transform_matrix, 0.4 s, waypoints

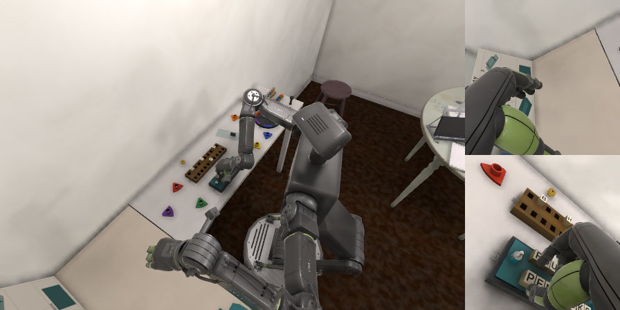R 407 -8 69, 3 0 -100, 96 -27 3, 15, tips 16 26 124, 16 67 126, 7 45 65, -10 42 58, -22 41 52. L 350 491 380, 0 0 -100, -100 0 0, 96, tips 15 12 123, 21 -106 124, 4 -106 125, -13 -107 122, -28 -104 102. Base. Camera 131 643 1087, 21 -60 -77, -94 -33 0
right matrix: 0.268 0.963 0.034 0.407 0.964 -0.268 -0.005 -0.008 0.004 0.034 -0.999 0.069; gripper: 0.015; thumb: 0.016 0.026 0.124; index: 0.016 0.067 0.126; middle: 0.007 0.045 0.065; ring: -0.010 0.042 0.058; little: -0.022 0.041 0.052
left matrix: 0.000 -1.000 -0.001 0.350 -1.000 0.000 -0.002 0.491 0.002 0.001 -1.000 0.380; gripper: 0.096; thumb: 0.015 0.012 0.123; index: 0.021 -0.106 0.124; middle: 0.004 -0.106 0.125; ring: -0.013 -0.107 0.122; little: -0.028 -0.104 0.102
base: 0.000 0.000 0.000

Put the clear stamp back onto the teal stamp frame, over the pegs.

right matrix: 0.267 0.963 0.034 0.410 0.964 -0.267 -0.006 -0.021 0.003 0.034 -0.999 0.095; gripper: 0.016; thumb: 0.015 0.026 0.124; index: 0.015 0.069 0.126; middle: 0.007 0.045 0.071; ring: -0.010 0.040 0.065; little: -0.021 0.039 0.059
left matrix: 0.000 -1.000 0.000 0.349 -1.000 0.000 -0.001 0.491 0.001 0.000 -1.000 0.380
